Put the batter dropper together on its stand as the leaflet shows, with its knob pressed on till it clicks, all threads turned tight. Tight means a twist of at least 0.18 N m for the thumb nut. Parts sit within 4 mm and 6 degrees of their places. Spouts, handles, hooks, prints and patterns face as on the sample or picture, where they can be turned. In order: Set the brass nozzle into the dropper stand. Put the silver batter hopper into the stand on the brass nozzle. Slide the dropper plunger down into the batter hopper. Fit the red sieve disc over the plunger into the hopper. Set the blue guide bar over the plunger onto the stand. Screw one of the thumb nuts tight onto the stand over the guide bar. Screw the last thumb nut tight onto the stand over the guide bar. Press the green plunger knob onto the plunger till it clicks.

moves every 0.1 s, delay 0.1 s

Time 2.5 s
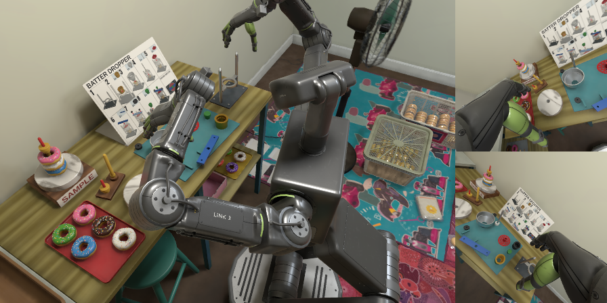C547 R511652510501600500406501534084t515499625i521597626m504599625r487599622l472600605e581655529 L458667420500600500595501470096t515512623i521394624m504394625r487393622l472396602e469635340

R488547499500509500500t500499500i500501500m500499500 L497500446
R487549500500509500500t500513499i500494500m500495500 L497500446e510516452
R487549500500508500500t500489499i500504499m500499500 L497500446
R488549500501508501500m500499500 L497499446
R488549499501509501500t500489499 L497500447
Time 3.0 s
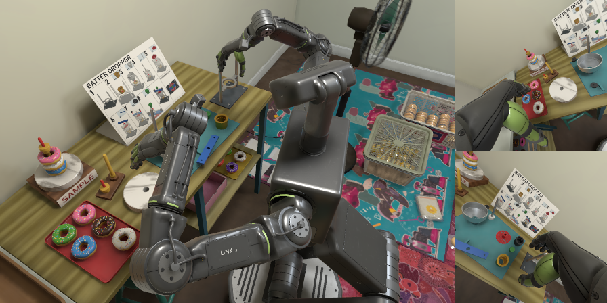C547 R503678511501600499412501548071t515506626i521592626m504594625r488595622l473596607e584667531 L455667392500600501595501470096t515512623i521394624m504394625r487393622l472396602e474643313

R488549499500509500500 L497500449
R488549500500508500500 L497500453
R488549500500508500500 L498500463
R488548500500509500500 L499500474
R489547501500508500500 L500500487
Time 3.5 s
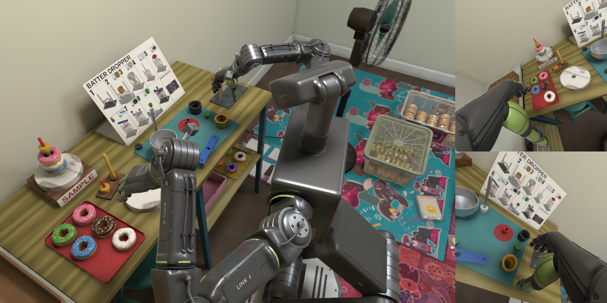C547 R496704511501600499421501562080t515499625i521595626m504594625r488595622l473596607e584672532 L453667368500600501595501470096t515512623i521394624m504394625r487393622l472396602e484655293

R491545501500507501500
R493537501500505501500e484495501
R496527500
R499513500
hold
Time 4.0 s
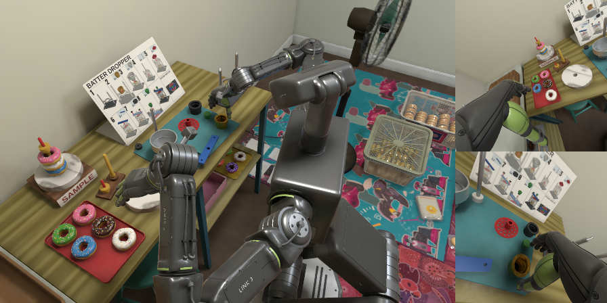C547 R492724512501600499427501568080t515499625i521595626m504594625r488595622l473596607e579672532 L453667366500600500596500470096t515512623i521394624m504394625r487393622l472396602e486656291

hold
L501500499
hold
R501499500500501500500
hold
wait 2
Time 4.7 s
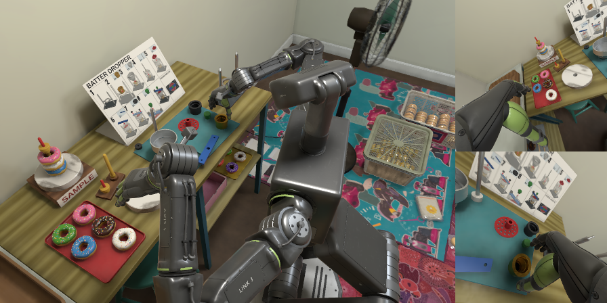C547 R491724512500600499428501569080t515499625i521595626m504594625r488595622l473596607e579672532 L453667366500600500596500470096t515512623i521394624m504394625r487393622l472396602e486656291

R502509499t500503500i500497500m500495500r500495500l500499501
R502517499501500500500
R502520499t500503500i500497500m500495500r500495500l500497501
R502517500t500503500i500497500m500495500r500495500l500495502
R502512500t500503500i500497500m500495500r500495500l499494501
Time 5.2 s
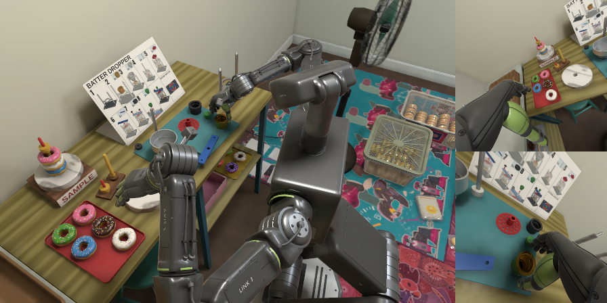C547 R492730511501600500428500569072t515503625i521591626m504589625r488589622l473591608e578673533 L453667366500600500596500470096t515512623i521394624m504394625r487393622l472396602e486656291

R502508500t500503500i500497500m500495500r500495500l499496500
Rt500503500i500497500m500495500r500495500l500496500
Rt500503500i500497500m500495500r500495500l500495500
Rt500503500i500497500m500495500r500495500l500495500
Rt500503500i500497500m500499500r500495500l500496500
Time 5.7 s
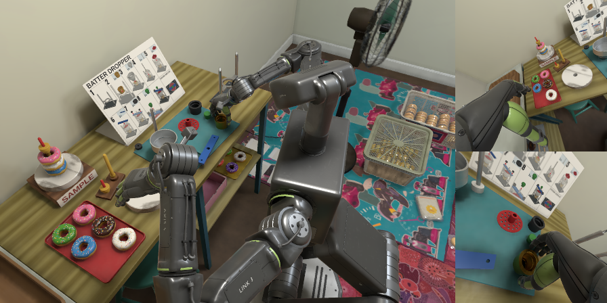C547 R492733512500600500428500569062t515507625i521586626m504581626r488581622l473582609e578673533 L453667366500600500596500470096t515512623i521394624m504394625r487393622l472396602e486656291

R501500499t500504500i500496500m500501500r500495500l500495500
Ri500496500r500495500l500495500
Rt500504500i500496500r500495500l500495500
Rt500504500i500496500r500495500l500495500
Rt500500499i500500499m500499500r500498500l500499500
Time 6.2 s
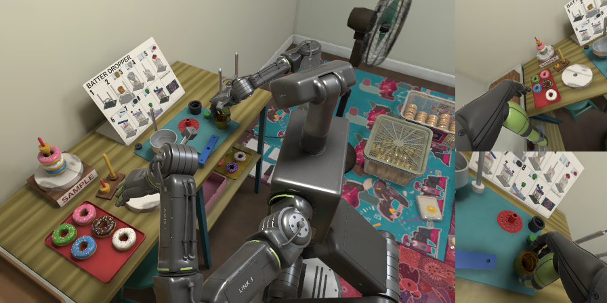C547 R492733512500600500428500569055t515511625i521581626m504582626r488573622l472575609e577673533 L453667366500600500596500470096t515512623i521394624m504394625r487393622l472396602e486656291

Rt500506499i500497499m500498499r500504500l500504500
Rt500513498i500494499m500496499
Rt501518498i500491499m500495499
hold
Rt501518498i500489499m500493499r500498500l500498500
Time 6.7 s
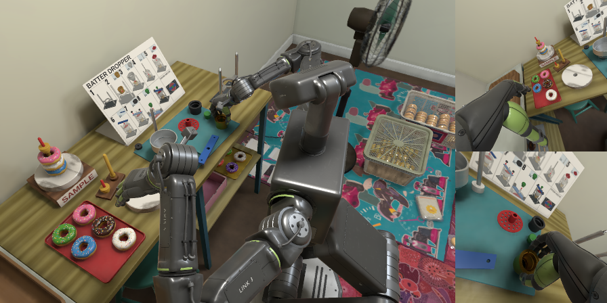C547 R492733512500600500428500569051t515514624i521581625m504581625r488576622l472578609e577673533 L453667366500600500596500470096t515512623i521394624m504394625r487393622l472396602e486656291

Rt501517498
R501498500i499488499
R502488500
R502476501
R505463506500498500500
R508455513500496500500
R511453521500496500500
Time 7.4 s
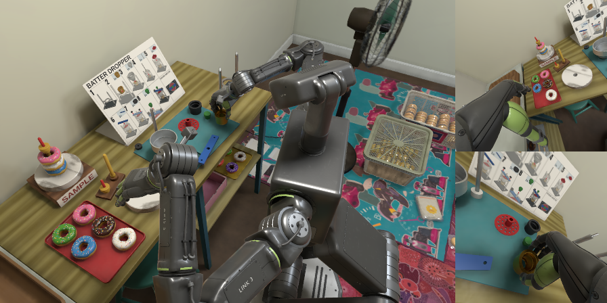C547 R493725513501600500427501568051t515514624i521580625m504580625r488574622l472576609e580673532 L453667366500600500596500470096t515512623i521394624m504394625r487393622l472396602e486656291

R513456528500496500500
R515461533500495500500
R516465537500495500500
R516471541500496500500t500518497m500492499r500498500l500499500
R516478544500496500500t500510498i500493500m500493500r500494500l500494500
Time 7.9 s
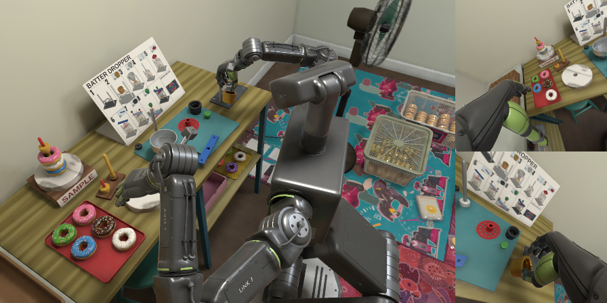C547 R499702528500600499421500562031t516527623i520571624m504575624r488574622l472576609e591678530 L453667366500600500596500470096t515512623i521394624m504394625r487393622l472396602e486656291

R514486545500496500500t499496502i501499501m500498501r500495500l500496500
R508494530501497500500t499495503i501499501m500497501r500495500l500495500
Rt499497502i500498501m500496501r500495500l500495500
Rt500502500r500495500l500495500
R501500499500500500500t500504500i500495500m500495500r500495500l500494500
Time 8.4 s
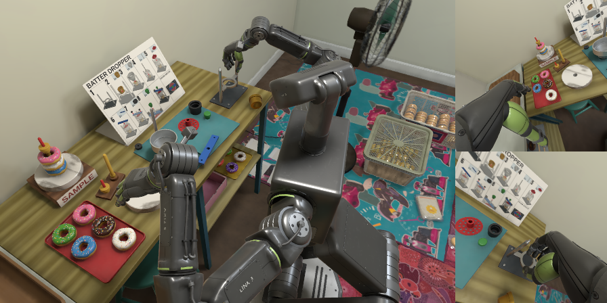C547 R504696546500600499418500557024t515528624i521566625m504569625r488566622l472569609e595681529 L453667366500600500596500470096t515512623i521394624m504394625r487393622l472396602e486656291

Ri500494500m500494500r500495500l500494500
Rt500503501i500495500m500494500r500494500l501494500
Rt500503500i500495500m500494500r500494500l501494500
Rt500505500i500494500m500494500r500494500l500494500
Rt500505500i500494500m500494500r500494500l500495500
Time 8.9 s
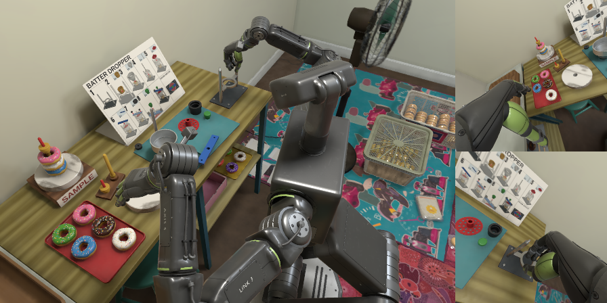C547 R504696546500600499418501557011t515533625i521559626m504560626r488558622l473559609e595681529 L453667366500600500596500470096t515512623i521394624m504394625r487393622l472396602e486656291

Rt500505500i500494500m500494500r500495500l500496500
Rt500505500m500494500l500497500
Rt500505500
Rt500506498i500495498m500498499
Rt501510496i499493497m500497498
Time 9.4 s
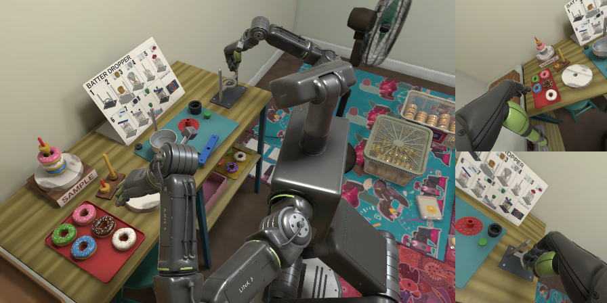C547 R504696546500600499418501557000t515540625i521552626m504551626r488551622l472553609e595681529 L453667366500600500596500470096t515512623i521394624m504394625r487393622l472396602e486656291

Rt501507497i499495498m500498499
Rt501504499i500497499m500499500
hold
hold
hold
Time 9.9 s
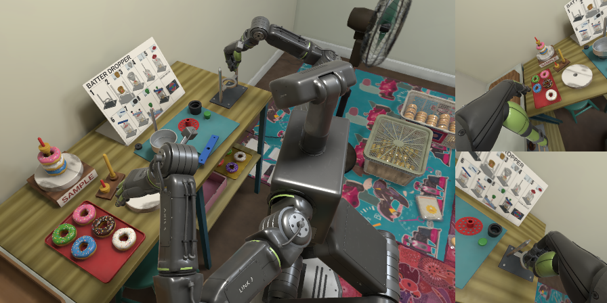C547 R504696545500600499418501557000t515542624i521551626m504550625r488551622l472553609e595681529 L453667366500600500596500470096t515512623i521394624m504394625r487393622l472396602e486656291

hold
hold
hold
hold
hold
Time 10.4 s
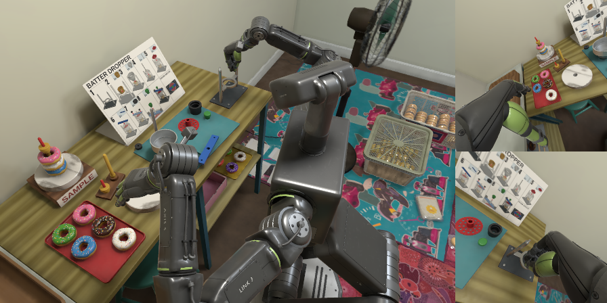C547 R504696545500600499418501557000t515542624i522551626m504550625r488551622l472553609e595681529 L453667366500600500596500470096t515512623i521394624m504394625r487393622l472396602e486656291

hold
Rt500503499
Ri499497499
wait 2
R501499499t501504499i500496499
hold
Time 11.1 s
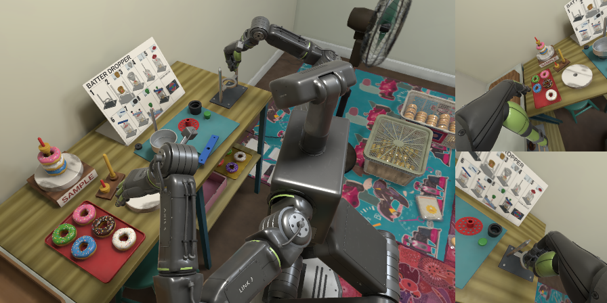C547 R504696545500600499418501557000t515541624i521552626m504550625r488551622l472553609e595681529 L453667366500600500596500470096t515512623i521394624m504394625r487393622l472396602e486656291

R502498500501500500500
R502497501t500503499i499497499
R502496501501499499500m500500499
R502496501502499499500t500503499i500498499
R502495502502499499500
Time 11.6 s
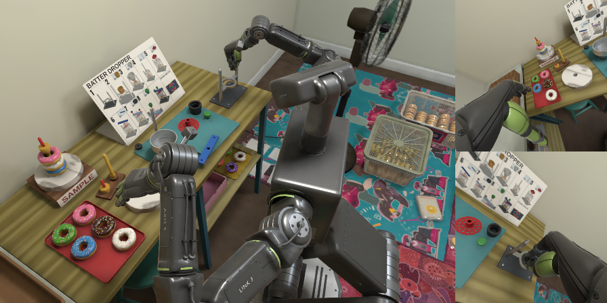C547 R505695546501600500418501557000t514541624i521551626m504549625r488551622l472553609e595680529 L453667366500600500596500470096t515512623i521394624m504394625r487393622l472396602e486656291

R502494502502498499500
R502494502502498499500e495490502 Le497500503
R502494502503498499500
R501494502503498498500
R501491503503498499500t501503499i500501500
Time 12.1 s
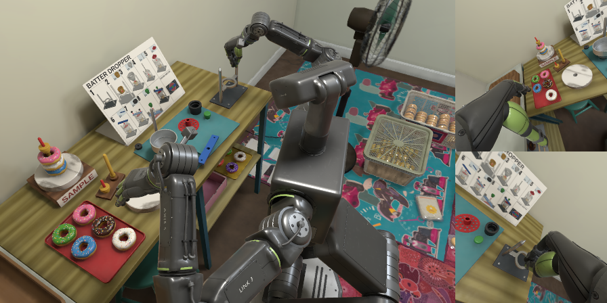C547 R505692548503600504416500554000t514540625i521549625m504550624r488551622l472553609e594678529 L453667366500600500596500470096t515512623i521394624m504394625r487393622l472396602e486656291

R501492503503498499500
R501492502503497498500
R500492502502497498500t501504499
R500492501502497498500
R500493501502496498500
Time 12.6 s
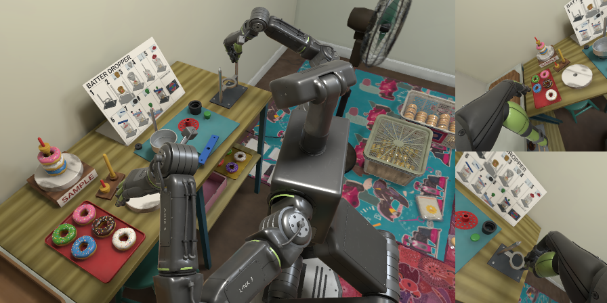C547 R505687550505599509413500550000t514540625i521549625m504550624r488551622l472553609e592677530 L453667366500600500596500470096t515512623i521394624m504394625r487393622l472396602e486656291

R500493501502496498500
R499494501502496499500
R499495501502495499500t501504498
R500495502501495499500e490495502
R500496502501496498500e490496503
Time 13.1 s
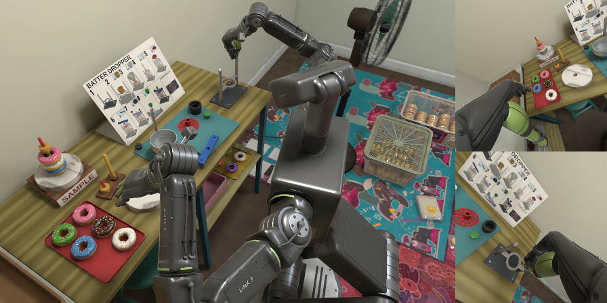C547 R505684551508599513410501543000t514540624i521549625m504550624r488551622l472553609e589675530 L453667366500600500596500470096t515512623i521394624m504394625r487393622l472396602e486656291

R500497502501496498500e491496503
R501499501500495499500e492497502
R502500502499495499500e494498502
R504501503499496499500e495498502
R505502504499496499500e497498500
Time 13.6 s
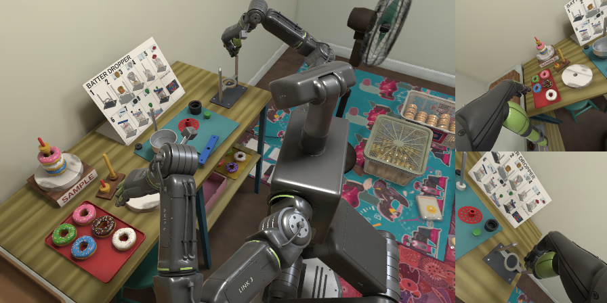C547 R504683553509599514406504535000t514540624i521549625m504550624r488551622l472553609e588675531 L453667366500600500596500470096t515512623i521394624m504394625r487393622l472396602e486656291

R507504505498497499500t500504499e498499500
R508505506498497499500e499499500
R509505506498497499500e500500500
R510506507498497500500e501500500
R512506508498498500500e503500500
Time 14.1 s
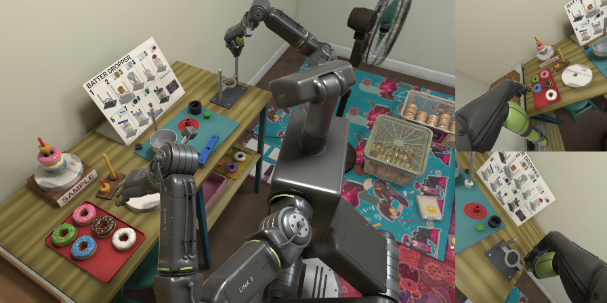C547 R508685556510599512405507529000t514540624i521549625m504550624r488551622l472553609e590675530 L453667366500600500596500470096t515512623i521394624m504394625r487393622l472396602e486656291

R514506509497498500500e503500499
R516507509497499500500
R517508510498499499500e473544504 Le497500503
R519507510498500499500e492522502
R521507511497499500500e498515501
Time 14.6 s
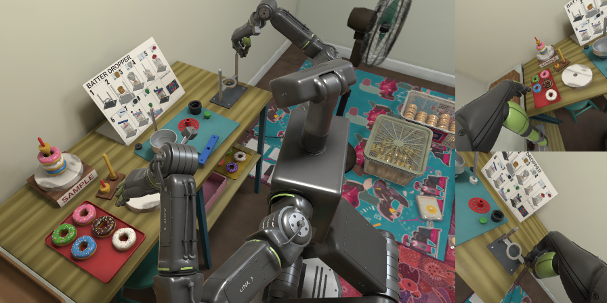C547 R515689560510599508404508527000t514540624i521549625m504550624r488551622l472553609e594678529 L453667366500600500596500470096t515512623i521394624m504394625r487393622l472396602e486656291

R525509513497499499500
R525507511498500499500e510499497
R524505509499501499500e516489496
R524504508499501499500e481530502 Le497501503
R525504508499501500500e476537504
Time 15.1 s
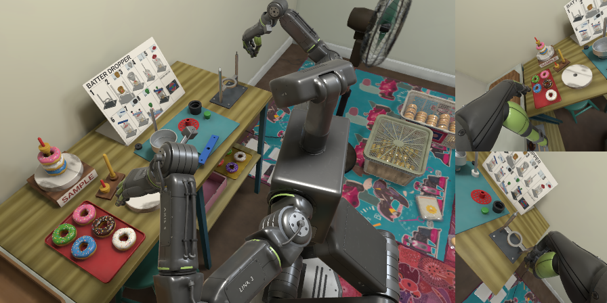C547 R526692566511599504404510526000t514540624i521549625m504550624r488551622l472553609e599682527 L453667366500600500595500470096t515512623i521394624m504394625r487393622l472396602e486656291

R526501509499501500500e479533503
R528503509e488521501
R528502507499501499500e498509499
R525500505e507497498
R521499504500501499500e509493498
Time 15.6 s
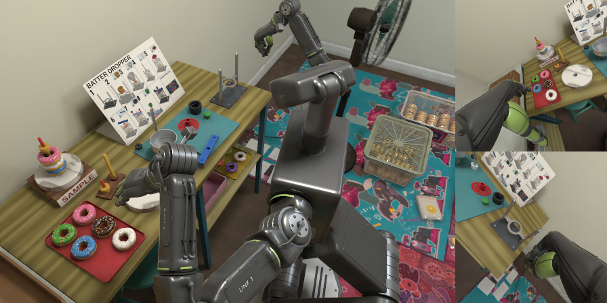C547 R539694571512599502405511529000t514540624i521549625m504550624r488551622l472553609e597694526 L453667366500600500595500470096t515512623i521394624m504394625r487393622l472396602e486656291

R519498504500501499500e506494499
R517498504501501499500e505495499
R516498503501501499500e506493499
R515498502
R513498501500501499500i501502500
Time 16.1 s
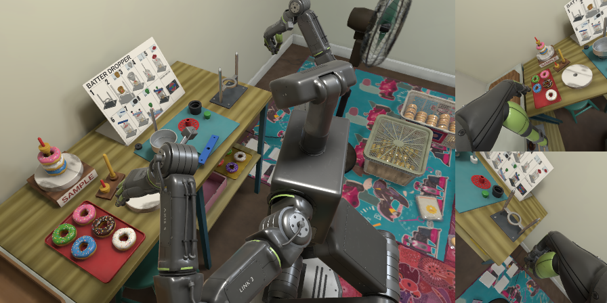C547 R548693573513599503405512530000t514540624i521549625m504550624r488551622l472553609e602692525 L453667366500600500596500470096t515512623i521394624m504394625r487393622l472396602e486656291

R511498501
R509498500e502495500
R507498500501500500500e503494500
hold
R502499499
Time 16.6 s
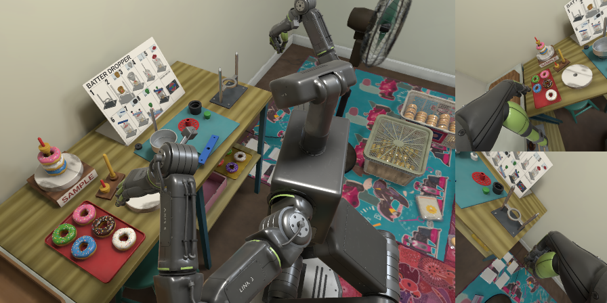C547 R554692574514599503406513531000t514540624i522549625m504550624r488551622l472553609e604692524 L453667366500600500596500470096t515512623i521394624m504394625r487393622l472396602e486656291

hold
hold
R501500499
hold
hold
R501500498
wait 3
R498502488500500496500t501501499i500504501m500502501r500502500l500502500
R494504476499500492500t500492500i501513502m500510501r500509500l499507501e504494499
